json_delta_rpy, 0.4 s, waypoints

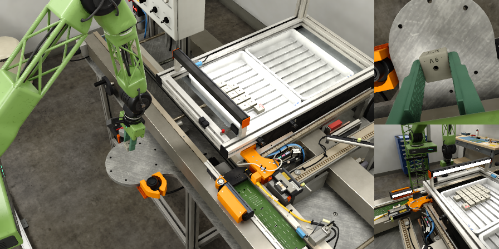R 620 139 98, -20 -2 -98, -11 99 0, 31. Base. Camera 344 -884 1380, 30 59 -74, 89 -45 0

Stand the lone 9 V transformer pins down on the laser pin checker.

{"arm": {"position": {"x": 65.6, "y": -117.7, "z": 49.4}, "rotation": {"roll": 0.0, "pitch": -0.1, "yaw": 0.0}, "grip": 0.21}}
